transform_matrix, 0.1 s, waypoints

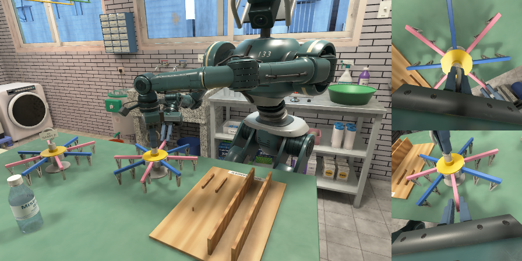R 401 -198 72, 60 47 -64, 62 -79 0, 13. L 508 -113 118, 0 0 -100, -38 -92 0, 7. Base. Camera 896 559 462, -61 -70 -37, -74 67 -4
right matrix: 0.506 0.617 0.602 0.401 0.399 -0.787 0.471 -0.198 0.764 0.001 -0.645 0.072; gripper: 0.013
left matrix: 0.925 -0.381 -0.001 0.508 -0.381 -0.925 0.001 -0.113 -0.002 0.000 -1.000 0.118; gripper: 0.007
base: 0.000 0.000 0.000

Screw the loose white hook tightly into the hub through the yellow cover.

right matrix: 0.502 0.622 0.601 0.400 0.402 -0.783 0.474 -0.198 0.765 0.003 -0.644 0.072; gripper: 0.012
left matrix: 0.880 -0.475 -0.001 0.508 -0.475 -0.880 0.002 -0.113 -0.002 -0.001 -1.000 0.119; gripper: 0.000
